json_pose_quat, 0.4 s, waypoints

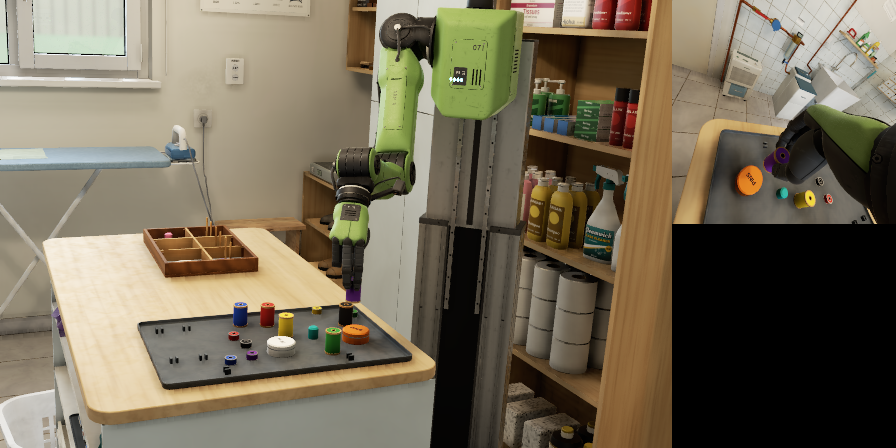R 633 -78 124, 3 1 -100, 98 20 3, 20, tips 15 28 124, 24 63 125, 7 61 125, -10 43 56. Base. Camera 1982 360 574, -92 -32 -24, -34 94 5
{"arm": {"position": [0.633, -0.078, 0.124], "rotation": [0.010, 0.631, 0.776, 0.013], "gripper": 0.020, "thumb": [0.015, 0.028, 0.124], "index": [0.024, 0.063, 0.125], "middle": [0.007, 0.061, 0.125], "ring": [-0.010, 0.043, 0.056]}, "base": [0.000, 0.000, 0.000]}

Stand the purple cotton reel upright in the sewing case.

{"arm": {"position": [0.632, -0.078, 0.124], "rotation": [0.009, 0.631, 0.776, 0.013], "gripper": 0.005, "thumb": [0.016, 0.038, 0.122], "index": [0.023, 0.058, 0.124], "middle": [0.006, 0.056, 0.123]}, "base": [0.000, 0.000, -0.205]}
